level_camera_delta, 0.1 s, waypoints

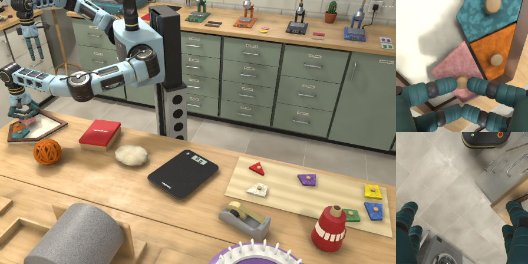R -765 634 1534, 0 100 0, 44 0 -90, 112, tips 19 -66 131, 19 66 131, -19 66 131, -19 -66 131. L -747 821 1251, -2 100 5, -93 0 -38, 9, tips 19 12 108, 19 -13 108, -19 -7 108, -19 6 108. Base. Camera 851, 0 58 81, 100 0 0

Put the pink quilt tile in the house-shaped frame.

R500500499500500500500i500500500 L500514499500500500491t500498499i500504498m500501499r500499499 B500500500
